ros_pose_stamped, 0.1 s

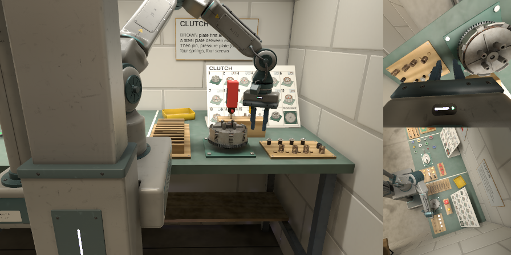R 304 -422 875, 3 -1 -100, 42 91 0, 27. Base. Camera -573 -177 1155, 95 -2 -31, -1 -100 1
pose: {position: {x: 0.3044, y: -0.4218, z: 0.8750}, orientation: {x: 0.213, y: 0.977, z: -0.001, w: 0.015}}
gripper: {position: 0.0273}
base: {forward: 0.0000, left: 0.0000, turn_left: 0.000}

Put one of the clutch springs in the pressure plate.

pose: {position: {x: 0.2929, y: -0.4570, z: 0.8639}, orientation: {x: 0.285, y: 0.959, z: -0.002, w: 0.011}}
